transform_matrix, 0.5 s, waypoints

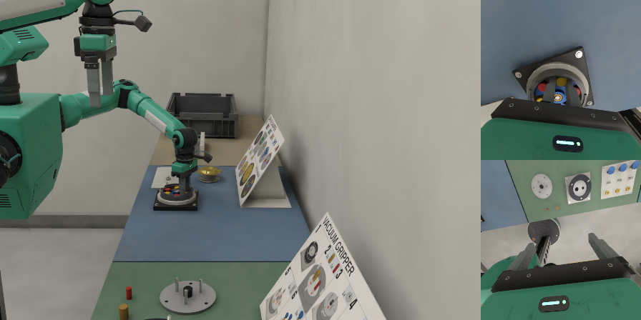R 393 -368 549, 0 0 -100, 0 -100 0, 110. L 520 349 51, -1 0 -100, -48 -88 1, 20. Base. Camera 613 -1372 743, 6 95 -31, 100 -5 3
right matrix: 1.000 0.000 -0.002 0.393 0.000 -1.000 0.001 -0.368 -0.002 -0.001 -1.000 0.549; gripper: 0.110
left matrix: 0.876 -0.483 -0.007 0.520 -0.483 -0.876 -0.005 0.349 -0.004 0.008 -1.000 0.051; gripper: 0.020
base: 0.000 0.000 0.000

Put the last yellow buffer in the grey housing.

right matrix: 1.000 0.000 -0.001 0.393 0.000 -1.000 0.002 -0.368 -0.001 -0.002 -1.000 0.549
left matrix: 0.876 -0.483 -0.007 0.520 -0.483 -0.876 -0.005 0.350 -0.004 0.007 -1.000 0.051; gripper: 0.035
